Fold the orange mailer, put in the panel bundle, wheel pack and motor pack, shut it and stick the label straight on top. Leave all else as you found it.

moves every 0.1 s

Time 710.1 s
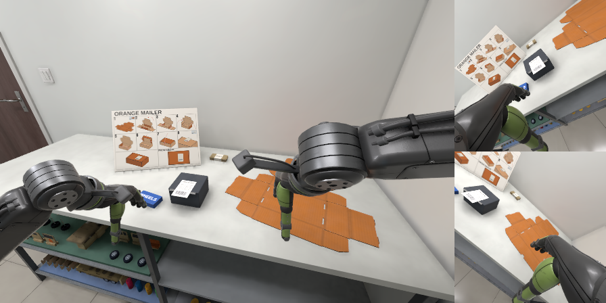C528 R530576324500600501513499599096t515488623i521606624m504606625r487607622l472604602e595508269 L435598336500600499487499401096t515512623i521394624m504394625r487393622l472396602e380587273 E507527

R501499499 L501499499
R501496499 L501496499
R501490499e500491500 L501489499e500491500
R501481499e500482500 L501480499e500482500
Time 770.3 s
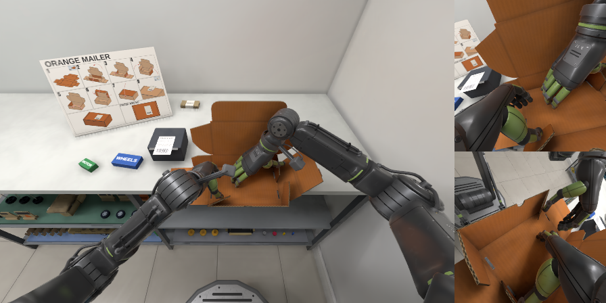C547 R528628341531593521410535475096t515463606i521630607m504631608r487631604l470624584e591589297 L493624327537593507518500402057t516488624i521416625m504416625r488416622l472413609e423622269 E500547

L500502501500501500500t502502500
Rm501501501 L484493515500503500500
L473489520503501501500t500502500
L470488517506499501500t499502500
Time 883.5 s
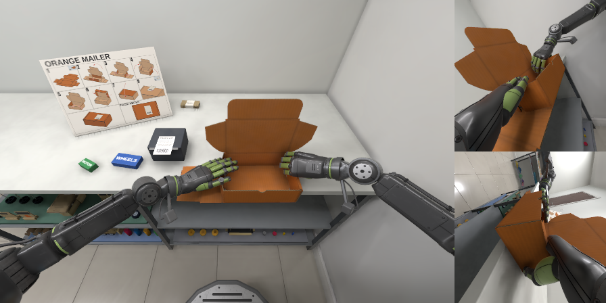C547 R554628348487576564401483499004t515538624i522556626m505559626r488562621l473566609e622591256 L491635331552584515431551449028t550395575i527357597m505347602r483353595l460377585e392606264 E500547

R501500500501500498500t500501500i500499500m500499500r500499500 Lt505503502r500501501l500500499
R501500500501500497500t500498500i500502500m500502500r500502500l500502500 Lr499502502l500501501
R501500500500500497500t500496500i500503500m500504500r500505500l500505500
Rt500494500i500508499m500505499r500506500 Lr499503503
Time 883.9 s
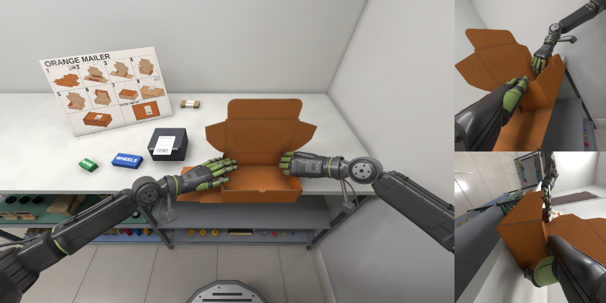C547 R554628348489576564401487499012t515535624i522561627m504563626r488566621l473570609e622591256 L491634331552584515431552449028t552395575i527357597m505347602r483355597l460377585e392605264 E500547

Rt500496500i499506498m500504499r500503500l499500500 Lr499501501
Rt500497500m500501499r500497500l500495500 Lt502502501r499502502
Ri499500499r500495500 Lr499501500
Ri500498500 Lr499501499
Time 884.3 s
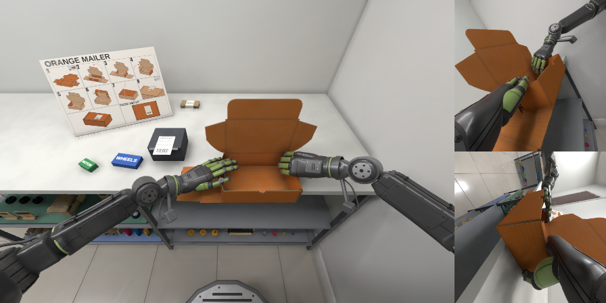C547 R554628348489576564401487499019t515531624i521565625m504566625r488565622l473566609e622591256 L491634331552584515431552449029t551396575i527357597m505347602r483356598l460378586e392605264 E500547

Ri500497500m499498500
Rm499499500r500497500l500499500 Lt503501502r499500499
Ri500499500 Lr499500498
Rl500499500 Lt499500501r498500498
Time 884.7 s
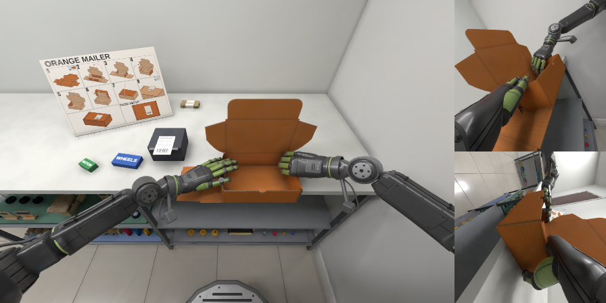C547 R554628348489576564401487499018t515531624i521563625m504565625r487564622l472566609e622591256 L491634331552584515431552449028t553395575i527357597m505347602r482355598l460377585e392605264 E500547

Rm500499500r500497499 Lr498499497
Rm501498500l500499500 Lt499501501r499498496
Lr499498495
Rm500499500l500499500 Lt500501502r499498495
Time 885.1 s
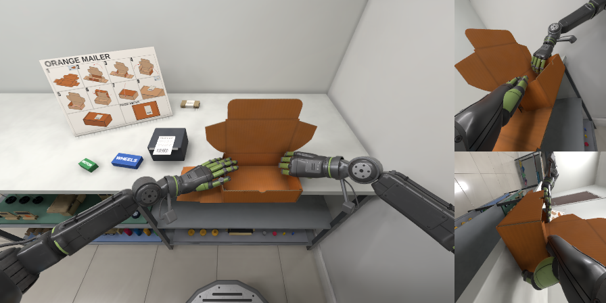C547 R554628348489576564401487499017t515531624i521563625m504563625r487563622l472565609e622591256 L491635331552584515431552449027t549394574i527357597m505347602r482353596l460377585e392605264 E500547

Lr499497494
R501501501r500498499 Lr499498494
Lr499497494
Rl501499500 Lt502502502r500500499
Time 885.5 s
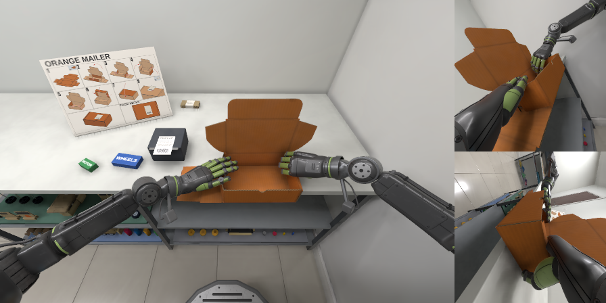C547 R554628348489576564401487499017t515531624i521563625m504563625r487563621l472565609e622591257 L491635331552584515431551449027t549394574i527357597m505347602r481351590l460377585e392605264 E500547

Lr501501503
R501502500 Lr501502504
R501504500 Lr501504506
R501506501 Lt503502503
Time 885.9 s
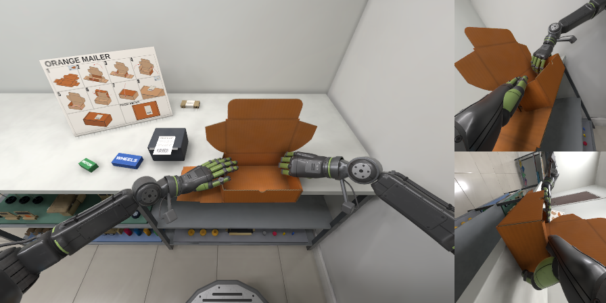C547 R554629348489576564401487499017t515531624i521563625m504563625r487563621l473565609e622591256 L491635331552584514431551448027t549394574i527357597m505347602r482353596l460377585e392605264 E500547

R501508500
R501509500 Lt503503503r501500500
R501510500 Lt501503503
R502509500r501498500 Lt503503503
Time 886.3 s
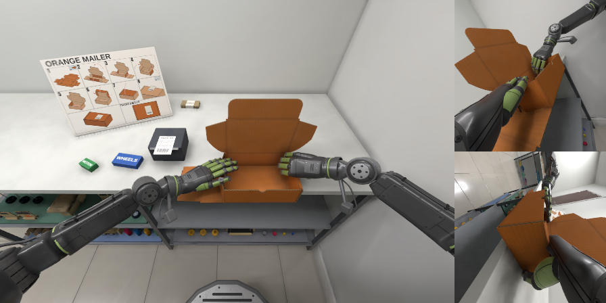C547 R554629348489577563401487499017t515531624i521563625m504563625r487563621l473565609e622591257 L491635331552584515431551448027t549394574i527357597m505347602r483354596l460377585e393606264 E500547

Rl499501500 Lr500502501
hold
Rr500499499 Lt504503503
Rr500499500l500498500 Lt505504503r500499500
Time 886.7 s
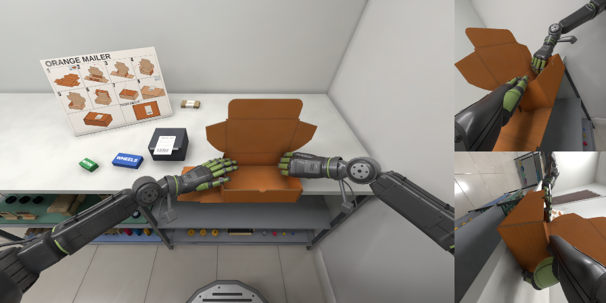C547 R554629348490577563401487500017t515531624i521563625m504563625r488563621l472565609e622591257 L491635331552584514431551448028t551395575i527357597m505347602r483356597l460377585e393605264 E500547

Rt501509498i500496499m500498499 Lr500500501
Rt502521493i500490497m500494498r500498499 Lr500500501
Rt504530486i499485494m501491496r500495498l501498500 Lt504503502
Rt503523490i499488496m501493497l501497499 Lt503502502r499500500
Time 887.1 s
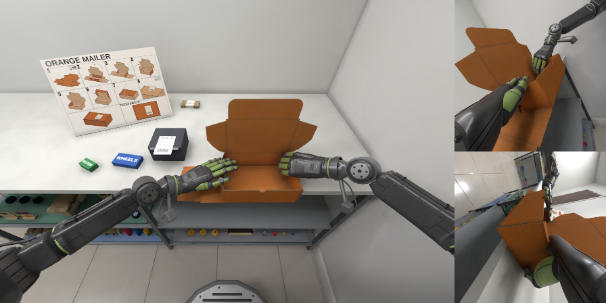C547 R554629348490577563401487500006t515539622i520559624m504561624r488562621l472564609e622591257 L491635331552584514431551448028t551395575i527357597m505347602r483354597l460377585e393605264 E500547

Rt502518493i500491497m500494498r500497499 Lr499501501
Rl500499500 Lt502502502
Rt502515494i500492498m500495499r500498500 Lt502502502
Rt502512495i500494498m501496498 Lr500500499
Rt501509497i500496499m501497499 Lt503501502
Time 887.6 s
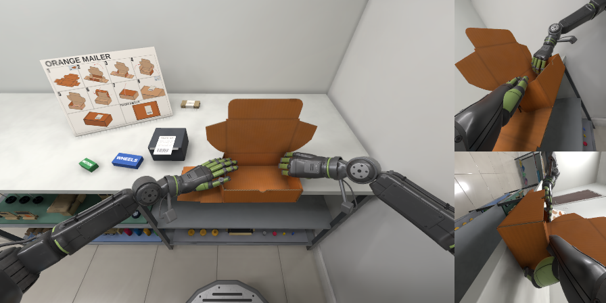C547 R554629348490577563401488500007t515538623i521559624m504561625r487562622l472564609e622591257 L491635331552584514431551448028t550395574i527357597m505347602r482355597l460377585e393605264 E500547

Rt501506498i500497499m500498499 Lr500501500
Rt501504499i499498499 Lt502502502r500500501
Rt501503499i499499499 Lt503503502
Rt501508498i500497499 Lt505504502
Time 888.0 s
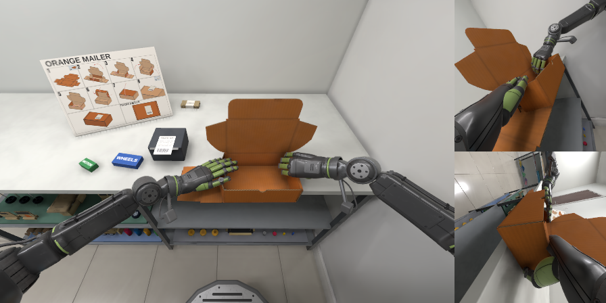C547 R554629348490577563401487500008t515537623i520560624m504561625r487562622l472564609e622591257 L491635331552584515431551448027t549394574i527357597m505347602r482354596l460377585e393606264 E500547

Rt502518493i500491497m500495498r500497499 Lt504503503r500500499
Rt504529485i499485494m500491496r501495498l501498499 Lt503502503
Ri499485494 Lr500501500
Rt504527486m501491496 Lt501502502r500501501
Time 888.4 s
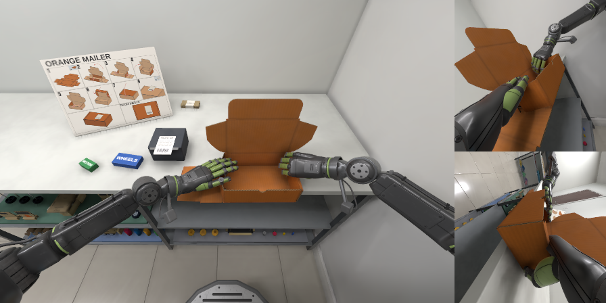C547 R554629348490577563401488500005t515539622i520558624m503560624r488562621l473564609e622591257 L491635331552584514431551448028t551394574i527357597m505347602r482355597l460377585e393606264 E500547

Rt504526487r500496499l500499500 Lt502503502
Rt503524488i500488495m501492497 Lt504503503
Rt503522490i500489496m500493497r500497499 Lt504503503
Rt503521491i500490497m500493498
Rt503519492m500494498
Rt502518493i499491497
Rt503521491i499490496m500493497 Lt502502502
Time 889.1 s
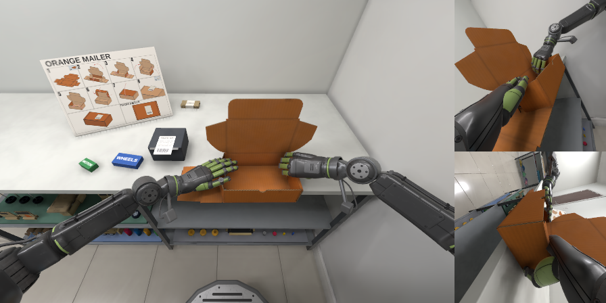C547 R554629348490577563401488500005t515539623i521558624m504560625r488562621l472564609e622591257 L491635331552584514431551448028t550395574i527357597m505347602r482355597l460377585e393605264 E500547

Rt504526487i499487494m501492496r500496499
Rt504527486 Lt501501502
Rt504529485i500485494m501491496l500498500
Rt504531484i500484494m500490496r501495498
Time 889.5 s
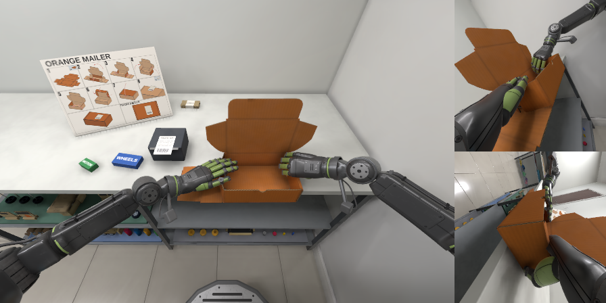C547 R554629348491577563401488500004t515539622i522557624m505559624r487561621l472564609e622591257 L491635331552584514431551448027t549394574i527357597m505347602r482355597l460377585e393606264 E500547

Rt505532483i499483493
Rt504531484i498484493l500497499 Lt502502503
Rt504528486i498486494m500491496r500496499
Rt503526488i498487495m500492497r500497499 Lt502503503
Rt502518493i498491497m500494498r500498499l501499500
R500508501t501505498i500497499m500498499r500499500l500499500
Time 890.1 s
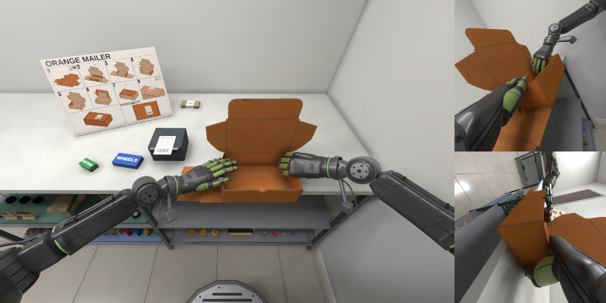C547 R554629348491577563401488500004t515539623i521557624m504559625r488561621l472563609e622591257 L491635331552584515431551448027t549394574i527357597m505347602r482355597l460377585e393606264 E500547

R499509501t500499500i501501500m500501500r500501500l500501500 Lt503503503
Rt500497500i501503500m500504500r500504500l500504500 Lt503502503
R499508500502499501500t500495500i501506500m500506500r500506500
R498508500502499503500t500482500i500518500m500515500r500511500l500512500
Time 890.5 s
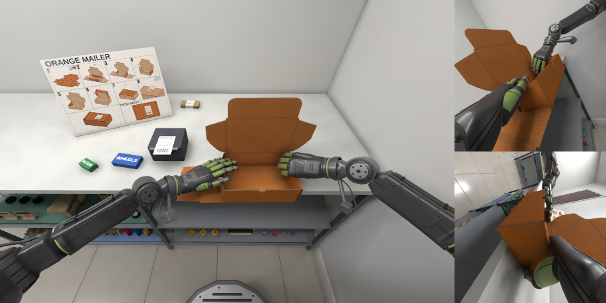C547 R554630348490577563401487500012t515535623i522560624m504563625r488565621l473566609e621592257 L491635331552584514431551448028t550395575i527357597m505347602r482355597l460377585e393606264 E500547

R497507500502499505500t500482501i499515501r500511500l500511500 Lt501502502
R497507500502499507500t500488501l500508500 Lt502502502
R496507500502500508500t500497500 Lr500501502
R496507500502500508500t500500501 Lt504503502
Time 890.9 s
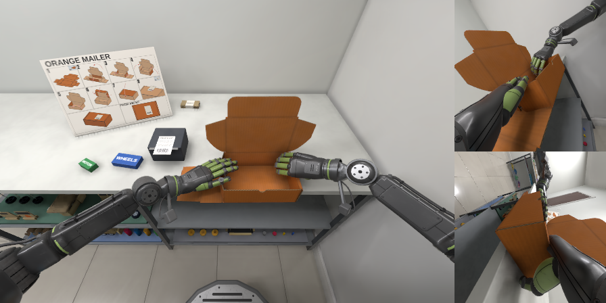C547 R552630348482576563403477499042t515518624i521575625m504575625r487576621l473577609e620594256 L491635331552584515431551448028t550395575i527357597m505347602r482355597l460377585e392606264 E500547

R496507500502500508500 Lr500500501l501499499
R496507501502500507500 Lr500501501
R496507500502500506500t503500500 Lt503502502r499500500
R497507500
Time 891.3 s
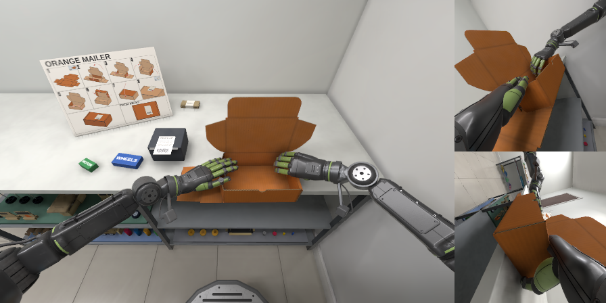C547 R551629348474573563405467499042t512518625i521575625m504576625r487576621l473577609e619597254 L491635331552584515431551449028t550395574i527357597m505347602r483354597l460377585e392606264 E500547

R497507500501499502500t505500500 Lt502501502r499501501
Lt501501501r499501500l500501501
Rt506500500 Lr499501501
Rt506500500 Lr499502502l500501501
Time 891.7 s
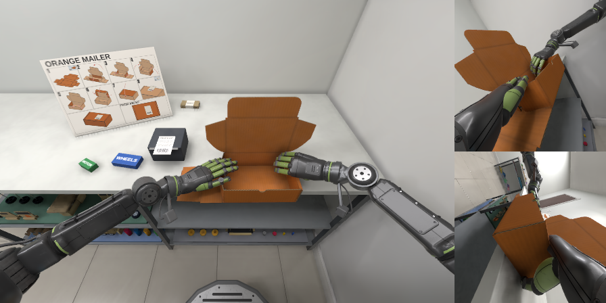C547 R550629348473573563406466499042t512519624i521575625m504576625r487576621l473577609e618598254 L491635331552584515431551449027t550394574i527357597m505347602r482355597l460377585e392606264 E500547

R498508500t507500500 Lt502502502
R498509500
R498511500 Lt501502502r500501501
R498512499t507499501
R498513499t508499501
Lt503502503r500501501
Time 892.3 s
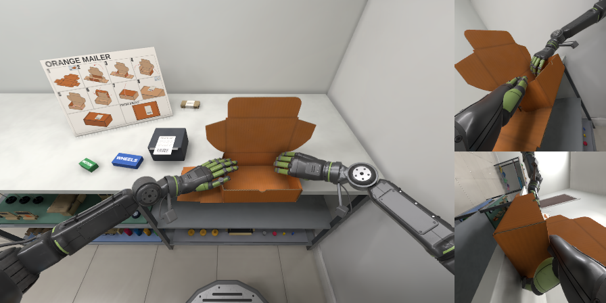C547 R551630349473573563406466499041t513519624i521575625m504576625r487576621l473577609e618598254 L491635331552584515431551449027t548394574i527357597m505347602r482356598l460378585e392606265 E500547

Rt509499501
Rt510498501
Lr500500501
hold
R497514500t511497500 Lr500500501l501499500
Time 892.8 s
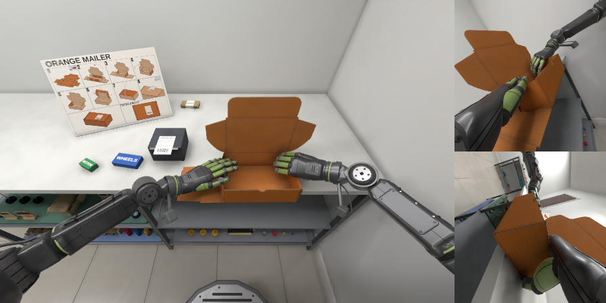C547 R551629349474573563406467499041t513520624i521575625m504576625r487576621l473577609e618598254 L491635331552584515431551449028t549394574i527357597m505347602r482354597l460378586e392606265 E500547

R497515500
Rt512497500 Lr500502503
R497516499 Lr500504504l501501501
Rt513497501 Lr500504504l501502502
Lr500502502l500501501
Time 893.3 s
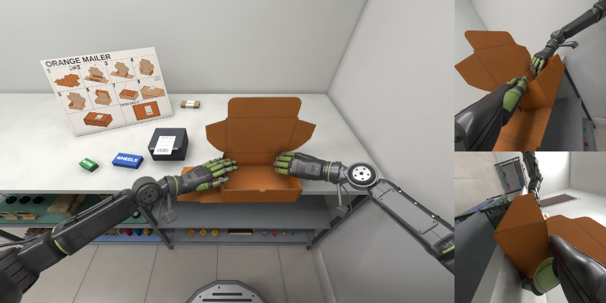C547 R551630349474573563406467499041t513519624i521575625m504576625r487576621l473577609e618598255 L491635331552584515431551449028t549394575i527357597m505347602r483356598l460377586e393606265 E500547

Lr499500500l500499498
Rt514497501 Lt502501501
Rt514496501 Lr499500500
R498515500501499500500t515496501
R499513501501499499500e498503499 Lt502502502l501500500
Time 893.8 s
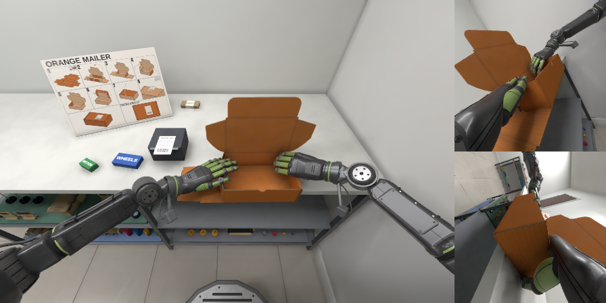C547 R551629349474573564406467499041t513520624i521575625m504576625r487576621l473577609e618598255 L491635331552584515431551449027t549394574i527357597m505347602r482355598l460377584e392606265 E500547

R500512501500500498500t515495500 Lr500501500
R500511500500500497500
R501510500500499496500t514493500
R501509500500499495500 Lr500499500
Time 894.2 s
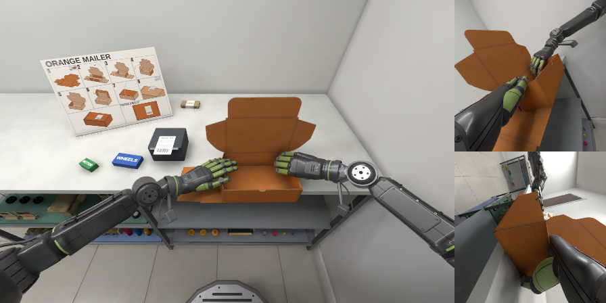C547 R551629349478573564404472499039t517522624i521575625m504576625r487576621l473577609e620595256 L491635331552584515431551449027t549394574i527357597m505347602r482356598l461377584e393606264 E500547

R501509500500500495500t511491501 Lt501502502l500500501
R502510500500500497500t509490501
R502510500500500498500t508489501
Rt507488501 Lt502501503r500501501
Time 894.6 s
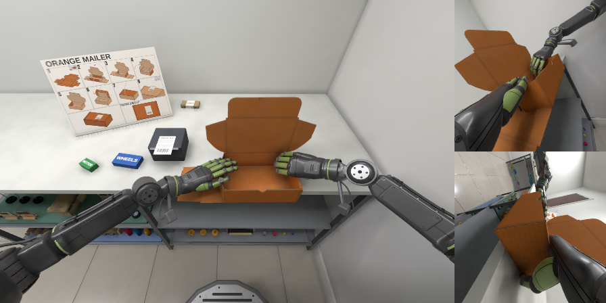C547 R552629349482574564402478498038t519523624i521575625m504576625r487576621l473577609e621593256 L491635331552584515431551449027t548394574i527357597m505347602r482354596l461377585e393606264 E500547

Rt506487501 Lt503502503
Rt505486501 Lt501502502
Rt504486501 Lt501502502r500501501
Rt503485501
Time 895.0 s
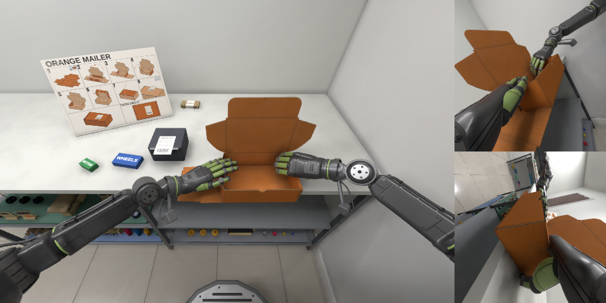C547 R552629349482575564402479498039t519521624i521575625m504576625r487576621l473577609e621593257 L491635331552584515431551449027t548394574i527357597m505347602r482355597l460377585e393606264 E500547

R500511501
R500513502500500499500t503486500 Lr500501501
R500514502500500498500t503487500 Lt501502503
R501515502t503488500 Lr500501501l499499499
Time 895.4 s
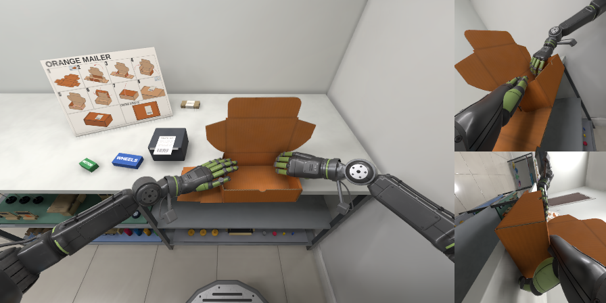C547 R552630350484575564402480498045t516515624i521575625m504576625r487576621l473577609e621593257 L491635331552584515431551449027t549394574i527357597m505347602r482355597l460377585e393606265 E500547

R501515502500499499500t503491501
Rt504492501
Rt504494501 Ll500501501
Lt502502502
Rt502503500i500495500m500495500r500495500l500496500
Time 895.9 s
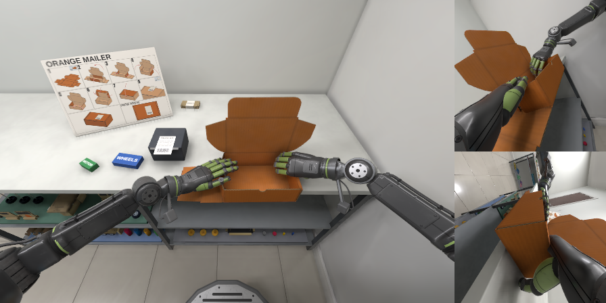C547 R552630350484576563402481498046t515514625i521575625m504576625r487576621l473577609e621593258 L491635331552584515431551449027t548394574i527357597m505347602r483356598l460377585e393606265 E500547

R501514502501500499500t501511500
R501514502501500498500t501512500i500495500m500495500r500495500l500496500
R501513502502499498500t501506500i500495500m500495500r500495500l500496500
R501513502502499498500i500499500m501500500l500495500 Lt502501502
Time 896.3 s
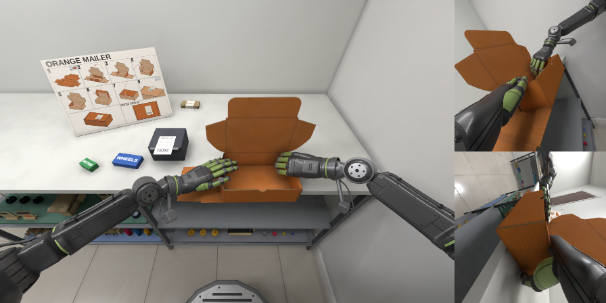C547 R553630349486577563401483499029t515524625i521569626m504569625r488569621l473572609e621593259 L491635331552584515431551449028t548394574i527357597m505347602r483356598l460377585e393606265 E500547

R501513502502499498500t501511497i500494498m500497499l500497500 Lr499500500
Rt502522493i499489497m500495498
Rt502527491i499486496m500492498 Lt502502502
Rt502520493i499491498m500495499r500496500l500495500 Lr500499500
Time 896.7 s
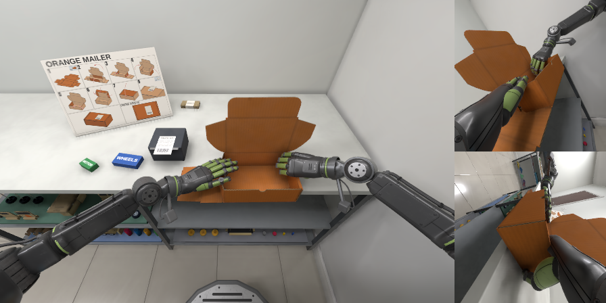C547 R553630350487577562401485499014t516533622i521560623m504565624r488567621l473569609e621592259 L491635331552584515431551449027t549394574i527357597m505347602r482356598l460377585e393606265 E500547

Rt499493502i501509503m500503502r500500501l500499500
R499512502t499490502i501513504r500501500 Ll501500500
R499511502t499486502i501514502m500508501r500506500l500506500 Lr500500501
R501507501503499500500t500491501i500506500m500505500 Lr500501502
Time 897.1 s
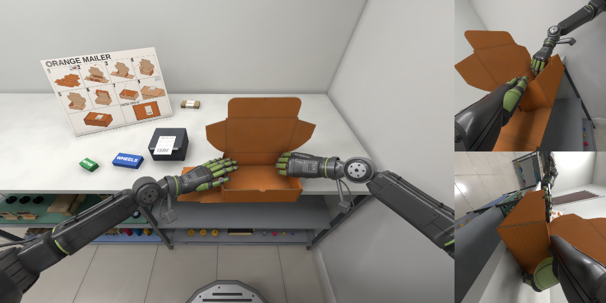C547 R553631349487577562401485499027t515525624i521568625m504567625r487568622l473569609e621592259 L491635331552584515431551449027t549394574i527357597m505347602r483353595l460377585e393606265 E500547

R501502500t500498500r500503500 Lr500502502
R501499500
R500496500 Lr499500500
R500493500 Lr499502501
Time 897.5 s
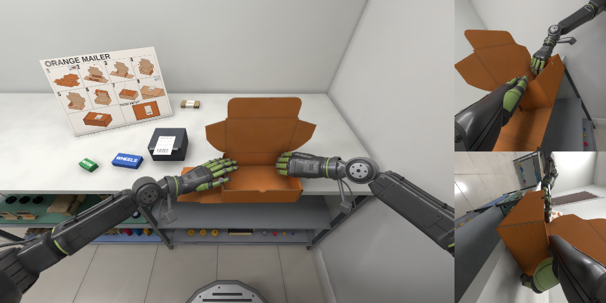C547 R553630348488577563401485499032t515523624i521570625m504570625r487571622l473573609e621591257 L491635330552584515431551449028t550394574i527357597m505347602r483355597l460377585e392606264 E500547

R499493500 Lr499502502
R499495500
Lr499501502
Lr499501501
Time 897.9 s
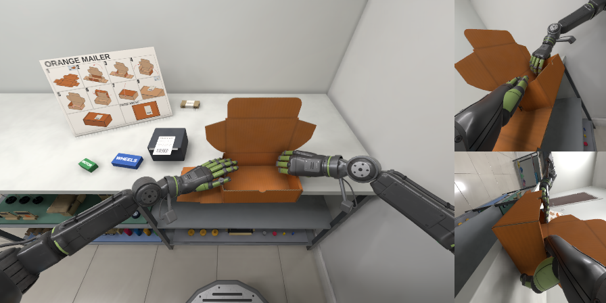C547 R553628349487576564401485498032t515523624i521570625m504570625r487571622l473573609e621591257 L491635330552584515431551449028t550394574i527357597m505347602r483355597l460377585e392606264 E500547

Ll500501500
R500497499498500500500t500493500i500507500m500507500r500507500l500507500 L499502498t500501502
R503486496493499499500t500487500i500514500m500514500r500513500l500511500 L499488498
R505476494488498498500r500512500 L498474499501502502500l500499500
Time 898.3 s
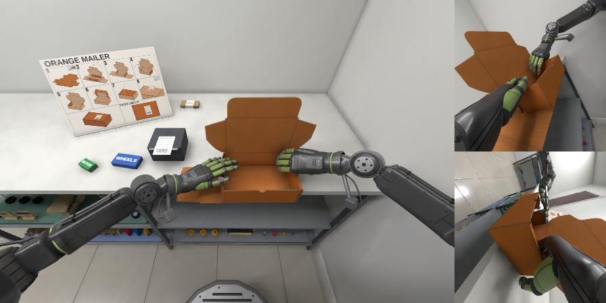C547 R554624347488580558401486498051t515514625i521580625m504580625r487581622l473581610e622589258 L491631330551585514430550449029t550395576i527357597m505347602r482356598l460378585e392605264 E500547

R503475494485497498500l500506500 L495474500503508502500t504501500l501500501
R500478493483497499500l500504500 L492482499504514502500t505501499r500499499l500500501
R498481493483498499500 L490486499504517502500
R498482493483498498500 L488487498504517502500t502500499
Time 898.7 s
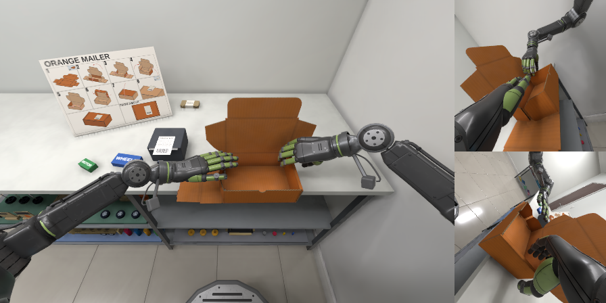C547 R554616344488592536401488498059t515510624i521584625m504584625r487585622l473587609e621585265 L487624329550586509420550468030t555396575i527357597m505347602r482355598l460377585e389599268 E500547

R496483493483498497500 L484486496505515502500
R494484493484499496500 L479487491505513501500
R489486493485500496500 L469488486504509499500t501500500
R481489493486503496500 L460490481503505498500
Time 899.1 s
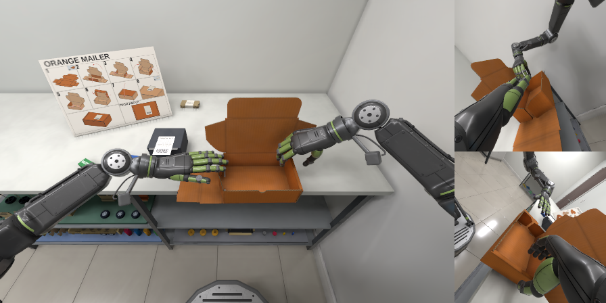C547 R551610340493599513400493500059t515510624i521584625m504584625r487585622l473587609e617582275 L476618325552585506416552485030t557397575i527357597m505347602r482355597l460377586e385596265 E500547

R469495494488508495500 L454491477503503498500t501500500
R463503495491511495500 L457491478502503498500t499500500e476478468
R470517496494509497500 L475495487t500500499e486485482
R482531497497506498500 L493498496t499499500e496495495
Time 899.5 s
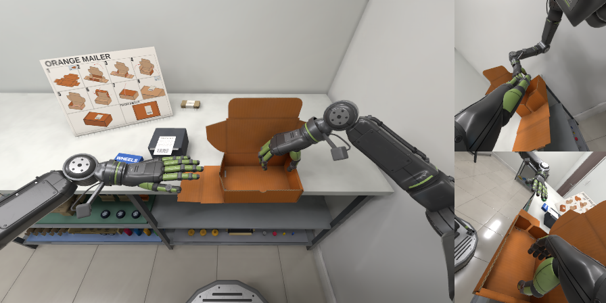C547 R538614338500600501401500514059t515510624i521584625m504584625r487585622l473587609e611584283 L463615318554584507417554489030t556397574i527357597m505347602r482355597l460377586e377588253 E500547

R494542499 L501500499500500500500
R499544499 L502499500
R501537498500500501500
R501525499
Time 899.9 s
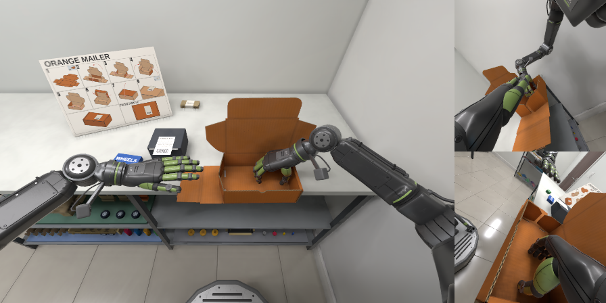C547 R537631338499600500401499515060t515509624i521584625m504584625r487585622l473587610e608591280 L462615318554584507417554489029t556396574i527357597m505347602r482355597l460377586e376588253 E500547

R500512499
R501511498
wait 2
Rt499503500m500501501
hold
Rt499504500 L500500502
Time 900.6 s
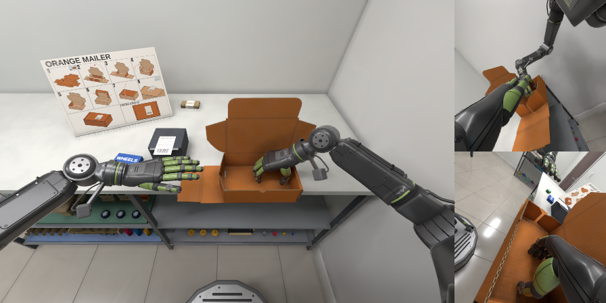C547 R537631339500600501401500515061t515508624i521584625m504584625r487585622l473587610e608592281 L463615318554584507417555489029t556396574i527357597m505347602r482355597l460377586e376588254 E500547

Ri500501501
Rt499505501
L501500501
Rm501501501
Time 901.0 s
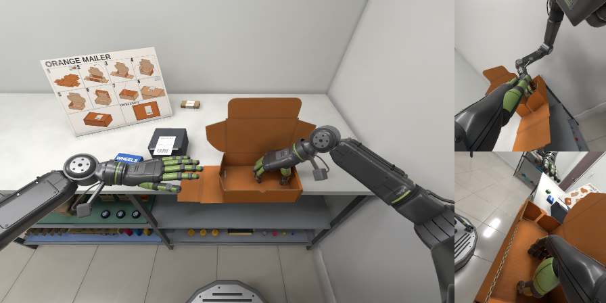C547 R537631339500600501401500516060t515508624i521584626m504584625r487585622l473587610e608592281 L462616319554584507417555489029t556396574i527357597m505347602r482355597l460377586e376588254 E500547

Rt499505500 Ll500498498
Lt506503501i499501501
Rt498505500 Lt525524511i498504504m500503503r501501501
Rt498506500 Lt528557527i496509507m499507504r503504503l502499499
Lt504587538i495511508m499518506r504508505l505499499
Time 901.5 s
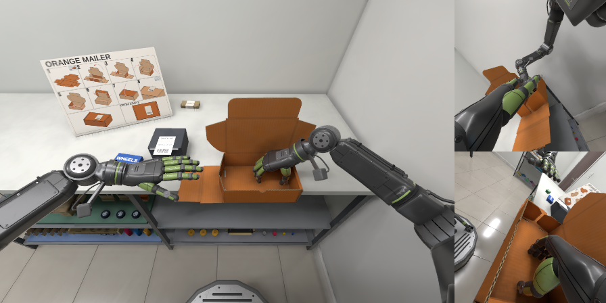C547 R537631339500600501401500516060t516508624i521584626m504584625r487585622l473587610e608592281 L462616319554584507417555489049t579421587i525362601m504351605r483357599l461376585e376588254 E500547

Lt460599528i496509506m500517503r504508504l507499499
Ri500501499 Lt434584505m500509500r503508503l507499499
Rt498507500 Lt450549492m500505499r501506502
Lt475522489
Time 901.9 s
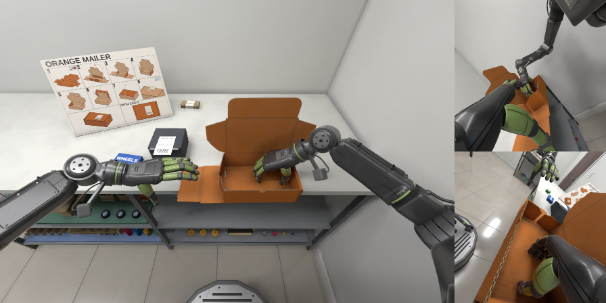C547 R537631339500600501401500516061t516509624i521584625m504584625r487585622l473587610e608592281 L462616319554584507417555489096t524529613i521370607m504368608r487368604l468376584e376588254 E500547

Rt497507500i500499500m500500501 Lt492507493m500502500r500501500
Lt495503497
L500511494500497498500t498501499
Rt497508500 L500529483501492495500
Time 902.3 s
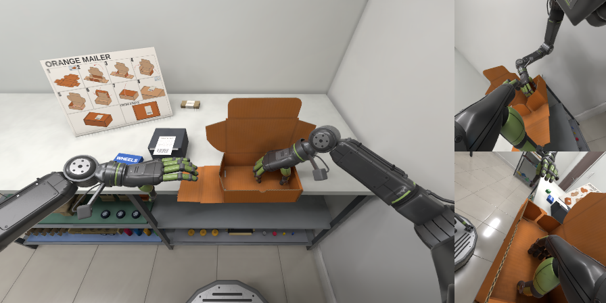C547 R537631339500600501401500516060t516509624i521584625m504584625r487585622l473587610e608592281 L462616319554584508417555489096t515536607i521371607m504370608r487369604l469375583e376589252 E500547

L500541476502490493500
L500544475503489492500
L500544475503489492500e508519459
L500545475502489492500
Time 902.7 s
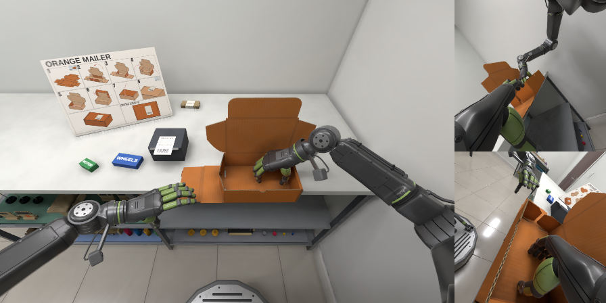C547 R537631339500600501401500516060t515509624i521584625m504584625r487585622l473587610e608592281 L463636308562576521428565478096t515536607i521371607m504370608r487369604l469375583e378595235 E500547

Rt497509500 L502544478502488493500
L505541481502487494500
L509538488502487495500e540533460
L514535496502486496500
